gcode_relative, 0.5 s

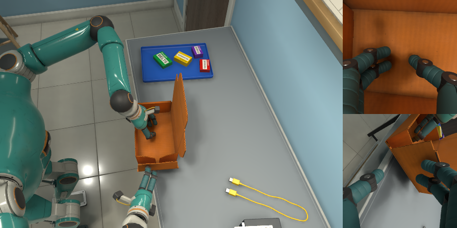R 473 -204 74, 25 82 -51, 49 35 80, 50, tips 0 -32 145, 12 38 147, -12 31 147. L 533 16 22, 40 5 -92, -9 -99 -9, 25, tips 0 21 145, 12 -21 147, -12 -20 146. Base. Camera 466 -568 991, 13 54 -83, 98 -21 1

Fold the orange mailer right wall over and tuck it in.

T1 G91 G1 X5.9 Y6.0 Z7.6 A-5.1 B-13.8 C12.3 S51.2
T1 M100 (index) 0.0 -5.6 -0.1
T2 G91 G1 X0.0 Y0.0 Z0.0 A0.0 B0.0 C0.0 S35.8
T2 M100 (middle) 0.0 -1.0 0.0
